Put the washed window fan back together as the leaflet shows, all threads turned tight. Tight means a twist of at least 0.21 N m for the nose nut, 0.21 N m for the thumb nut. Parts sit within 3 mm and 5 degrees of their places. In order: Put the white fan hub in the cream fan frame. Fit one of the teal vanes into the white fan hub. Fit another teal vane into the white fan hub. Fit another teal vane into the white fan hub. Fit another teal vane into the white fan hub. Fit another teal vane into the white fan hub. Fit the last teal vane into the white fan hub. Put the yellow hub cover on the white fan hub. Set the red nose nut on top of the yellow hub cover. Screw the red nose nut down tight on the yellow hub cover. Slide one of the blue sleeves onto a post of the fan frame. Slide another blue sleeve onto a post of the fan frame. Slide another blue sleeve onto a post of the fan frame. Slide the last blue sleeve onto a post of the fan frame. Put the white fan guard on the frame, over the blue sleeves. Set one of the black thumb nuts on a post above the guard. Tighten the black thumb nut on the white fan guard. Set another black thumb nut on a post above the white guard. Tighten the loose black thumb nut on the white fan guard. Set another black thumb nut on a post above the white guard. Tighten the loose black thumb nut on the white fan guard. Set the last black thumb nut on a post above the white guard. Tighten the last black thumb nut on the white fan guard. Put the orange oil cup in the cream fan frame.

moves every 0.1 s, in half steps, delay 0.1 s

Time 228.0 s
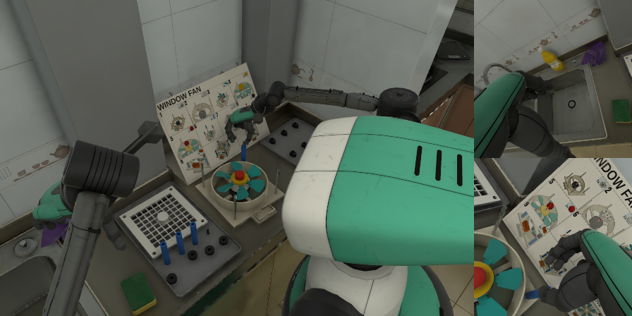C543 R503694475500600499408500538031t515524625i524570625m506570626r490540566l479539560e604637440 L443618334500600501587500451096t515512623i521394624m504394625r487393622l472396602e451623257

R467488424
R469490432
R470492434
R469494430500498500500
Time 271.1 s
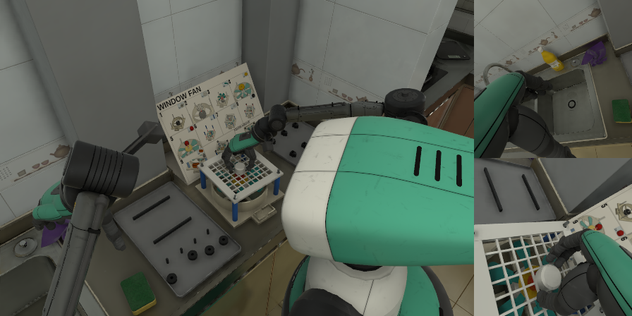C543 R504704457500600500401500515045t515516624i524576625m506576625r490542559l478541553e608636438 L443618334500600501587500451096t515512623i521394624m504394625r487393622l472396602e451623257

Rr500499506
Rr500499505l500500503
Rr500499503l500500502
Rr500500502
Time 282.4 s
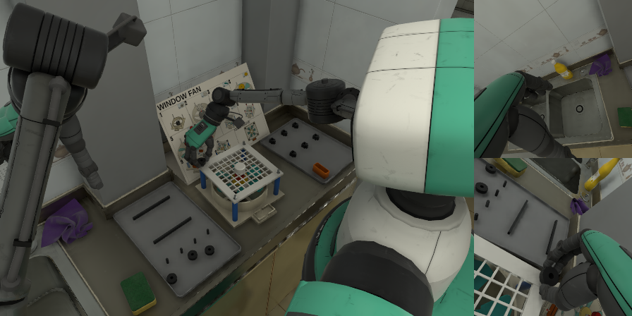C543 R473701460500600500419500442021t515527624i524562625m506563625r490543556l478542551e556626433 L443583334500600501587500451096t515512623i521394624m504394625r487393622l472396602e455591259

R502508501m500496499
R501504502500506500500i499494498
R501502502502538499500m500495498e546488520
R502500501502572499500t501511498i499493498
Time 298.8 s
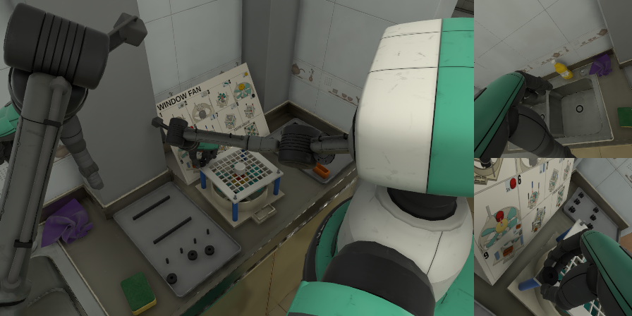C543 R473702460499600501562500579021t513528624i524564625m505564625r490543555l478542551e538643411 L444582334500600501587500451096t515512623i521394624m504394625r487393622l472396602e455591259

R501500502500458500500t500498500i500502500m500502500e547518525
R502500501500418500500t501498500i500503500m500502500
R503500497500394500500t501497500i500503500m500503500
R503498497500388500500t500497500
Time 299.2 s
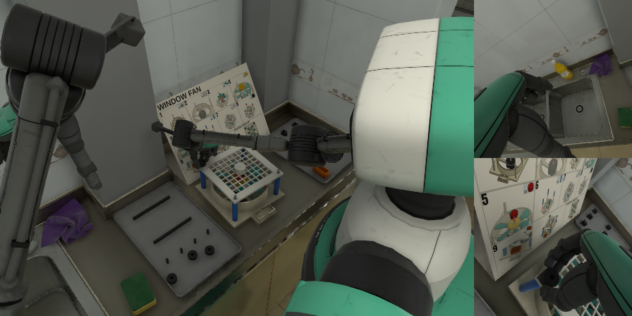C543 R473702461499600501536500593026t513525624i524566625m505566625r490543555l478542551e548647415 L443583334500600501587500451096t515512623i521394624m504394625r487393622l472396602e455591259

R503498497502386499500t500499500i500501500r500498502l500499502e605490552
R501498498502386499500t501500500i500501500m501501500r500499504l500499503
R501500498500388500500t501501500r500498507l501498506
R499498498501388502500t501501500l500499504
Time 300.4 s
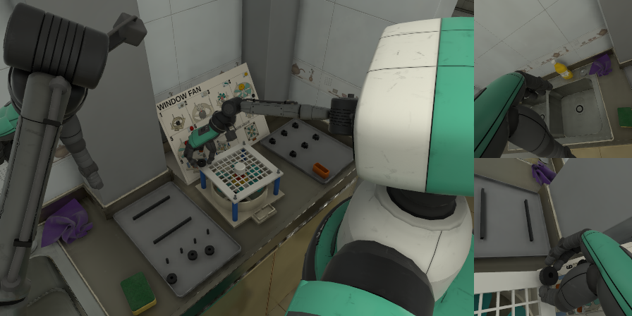C543 R474702460500600500404500472025t515526624i524567625m506567626r490540566l479539559e566636431 L444582334500600501587500451096t515512623i521394624m504394625r487393622l472396602e455591259

R498500499501440502500t500502500i500501500m500499499
R499498498t500505499i499498500m500498499l500500499
Rt500512497i499496499m500496498r500500497l500500498
R502500499502506499500t500517495i499493498m500494498l501500497
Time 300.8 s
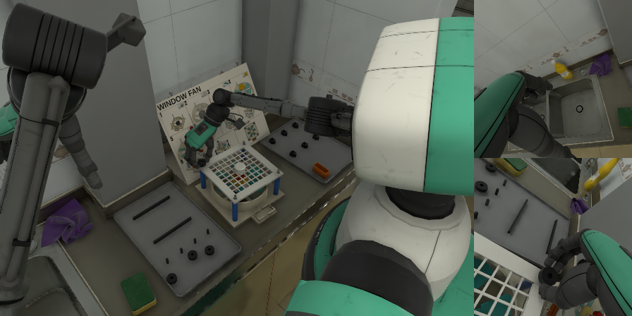C543 R473702460499600500419499441023t516526625i524566625m506564625r490540566l479539560e556634429 L443583334500600501587500451096t515512623i521394624m504394625r487393622l472396602e455591259

R500500500501536498500t500511497i500497499m500496499r500500497
R500498500499572498500r500500497l501501497
R500498500498590501500r500500497
R501498498499590502500m500496498r500500497l500500498
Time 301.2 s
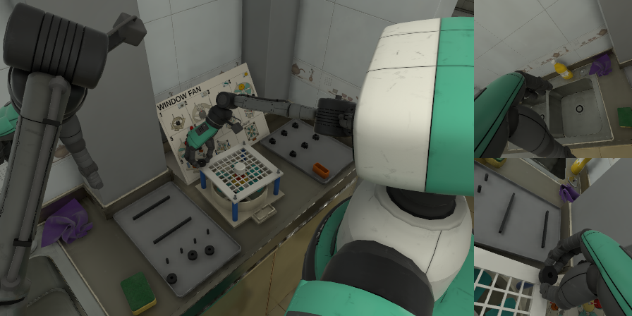C543 R474702460501600500404501472021t515529624i524565625m506564626r490540562l480539556e570637432 L443583334500600501587500451096t515512623i521394624m504394625r487393622l472396602e455591259

R499498496499586502500t501512497i499496499m500494498r500500497l500500498e552514499
R497498497498588501500t502513496i499495498m500493497l500500498e529542477
R498496499498592501500r500501498l500501498e508562458
R498496501498600501500t504514496
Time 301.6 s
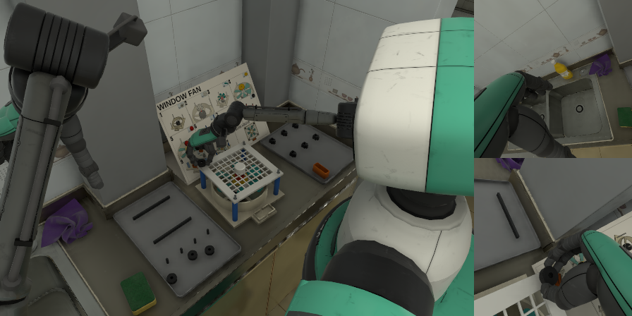C543 R474702460500600500404500527020t513529624i524564625m506565625r491540559l479540553e577640430 L444583334500600501587500451096t515512623i521394624m504394625r487393622l472396602e455591259

R498498501498608501500i499496499r499501498l500501499
R499498502499612498500
R499498502499614498500
R499498502499614498500i499495499r500502499l500501499
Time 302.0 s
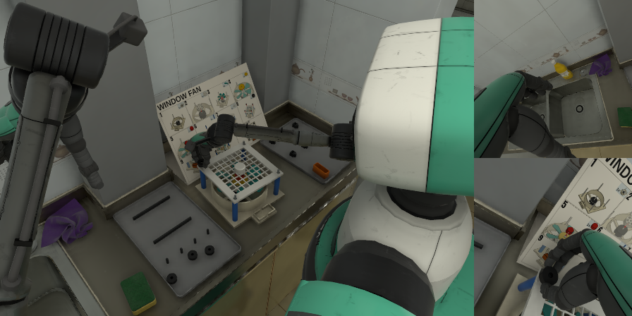C543 R474702460499600500458500591020t514529624i523564625m507564625r490541557l479541552e567653418 L444582334500600501587500451096t515512623i521394624m504394625r487393622l472396602e455591259

R499498502499614498500
R499500502497614497500
R499500502497614497500t503514496i500497499m499495498e374450463
R500500500499584496500t502507499i500499500m500498500
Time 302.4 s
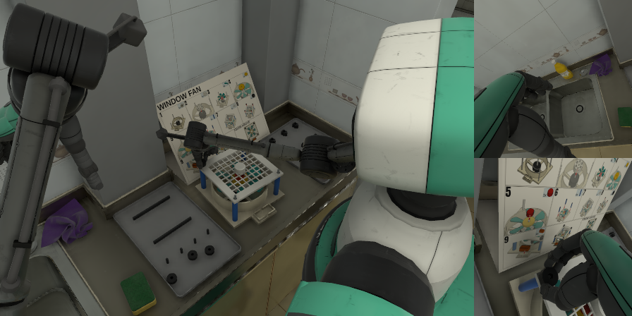C543 R473702460498600500528501596020t513527624i523563624m507563625r490543556l478542551e550652411 L444582334500600501587500451096t515512623i521394624m504394625r487393622l472396602e455591259

R500500500499542496500t501500500i500501500m501500500
Rt501499500i500502500m501501500
Rt502499500i500502500m500502500
R501500498499474498500t502499500i500503500m500502500
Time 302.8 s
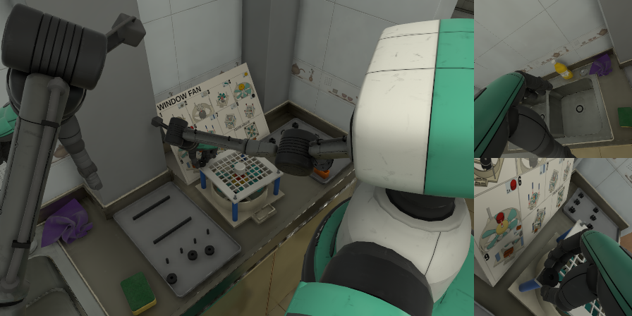C543 R473702461499600501562500578023t512526624i523564624m507565625r490543556l478542551e537645408 L443583334500600501587500451096t515512623i521394624m504394625r487393622l472396602e455591259

R501500498500432500500t501499500m500502500e579540526
R503500497500402500500t501499500
R503498497500390500500m500502500r500499501l500499501
R503500497500386500500
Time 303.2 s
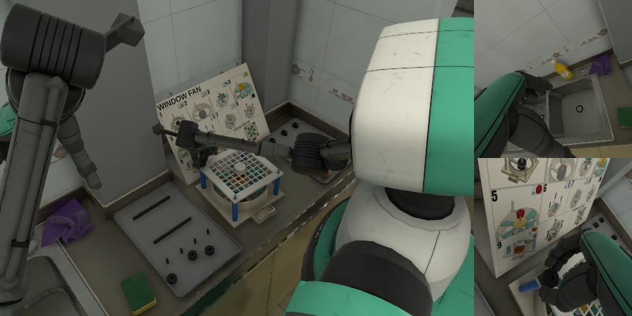C543 R473702460499600500515500599028t514524624i523566624m507567625r490543556l478542551e556652414 L443583334500600501587500451096t515512623i521394624m504394625r487393622l472396602e455591259

R503500497500386500500i500501501r500499502l500499501e603490550
R501498498502388499500l500500502
R499498498501388502500i500502501m500501500r500499506l501499505
R500500500501392502500
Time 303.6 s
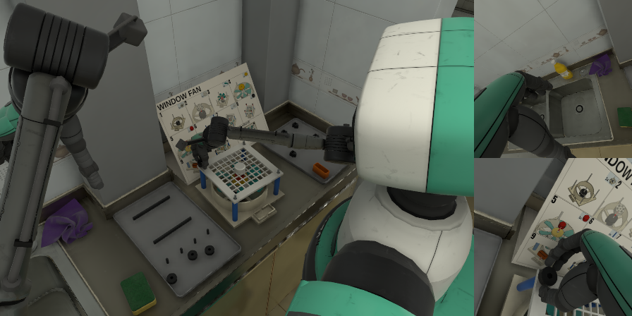C543 R473702460501600501438500578029t515524624i523568625m507569625r490541558l478541553e574648424 L444583334500600501587500451096t515512623i521394624m504394625r487393622l472396602e455591259

R502500501501402502500r500499503l500500503
R501498502498412501500r500500502l500500502e502460529
R501498504498416501500r500500502
R500498506501416502500l500500502
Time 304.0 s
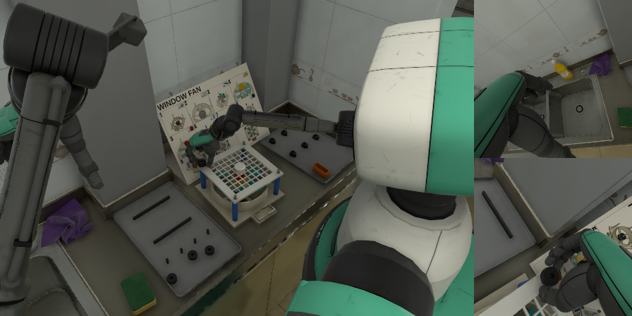C543 R474702460501600500402501520030t515524624i523569626m507569625r490540563l478540557e575641430 L444582334500600501587500451096t515512623i521394624m504394625r487393622l472396602e455591259

R499500504501412502500t500505500i500494500m500495500r500500502l501499502
R499498502500410500500r500500502
R498498501500412500500t500505500i500493500m500495500
R499500498501440502500i500499499m500495500
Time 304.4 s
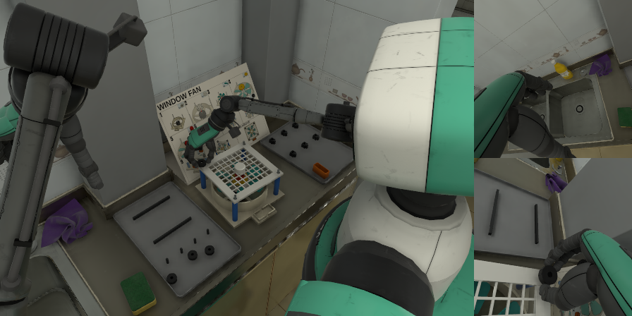C543 R474702460500600500410500457023t515527625i524566626m507565625r490540566l479539560e559638428 L444583334500600501587500451096t515512623i521394624m504394625r487393622l472396602e455591259

Rt500504499i500496499m500499500
Rt501511497i499495498m499498498r500500498l500500498
R502500501499506498500t501512497i499494499m499497498r500500497
R501500502499536498500l501500497
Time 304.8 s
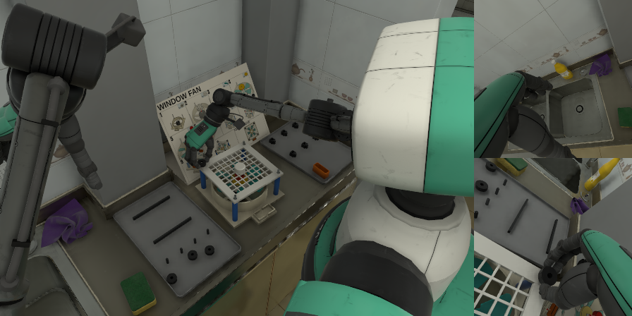C543 R474702460499600500419499442021t515528624i524564626m506564625r490540565l479539559e556637428 L443583334500600501587500451096t515512623i521394624m504394625r487393622l472396602e455591259

R500498500500572500500i499494498r500500497
R502498499500590500500r500500497l501501497
R501498498498590501500t501512497i499493498m500496499
R499498498498586501500t502513496i499492498m500494498r500500497l500500498
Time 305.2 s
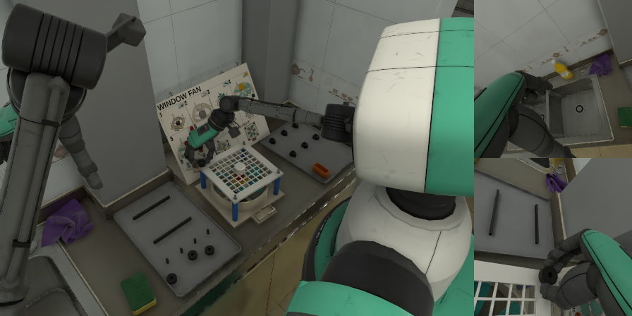C543 R474702460501600500402501480020t514529624i524564626m506564625r491540562l480539556e570640430 L443583334500600501587500451096t515512623i521394624m504394625r487393622l472396602e455591259

R499498498498586501500t502514496l500500498
R499498498498586501500r499500497l500500498
R499496498498590501500l500501498
R498498499500602500500
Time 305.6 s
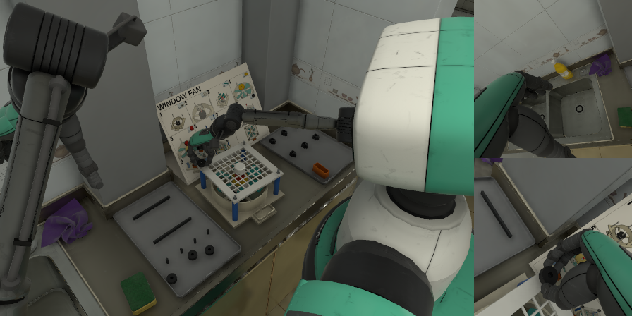C543 R474702460500600500413500549019t513529624i524564626m506564625r490540558l479540553e577644428 L443583334500600501587500451096t515512623i521394624m504394625r487393622l472396602e455591259

R498498501500610500500t504513496r500501499l500501499
R499498502500614500500
R499498502498614499500
R499498502497614497500t504515496r500501499l500501499
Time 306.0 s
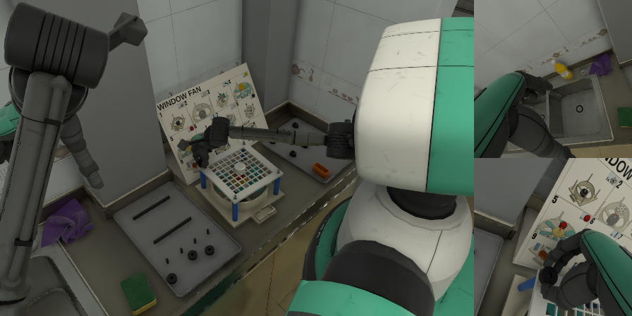C543 R474702460498600500473500596020t514528624i524563626m506563625r490541557l478541552e563651419 L444582334500600501587500451096t515512623i521394624m504394625r487393622l472396602e455591259

R499500502499614496500
R499500502499614496500
R500500500499592498500m500496498r500502499
R499500498499550498500
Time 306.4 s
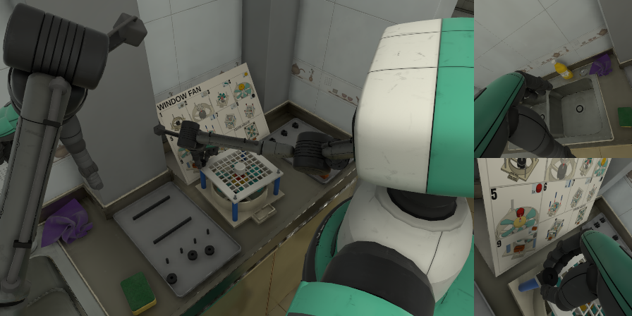C543 R473702460499600500543500590020t513527624i524562625m506562625r490542556l478542551e545649411 L444582334500600501587500451096t515512623i521394624m504394625r487393622l472396602e455591259

hold
hold
hold
Rt503509498i499497499m500497499
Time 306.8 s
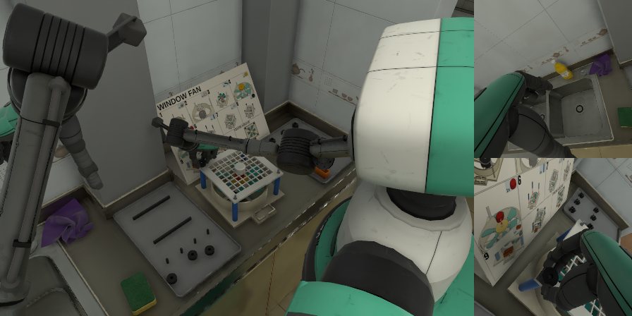C543 R474702460499600501562500579020t513528624i524562625m506563624r490543556l478542551e538645408 L444582334500600501587500451096t515512623i521394624m504394625r487393622l472396602e455591259

Rt500501500i500499500m500499500
R500500500498502499500t500499500i500501500m500501500
R500500500498494499500t500499500i500502500m500502500
R500500500498458499500t501499500i500503500m500503500
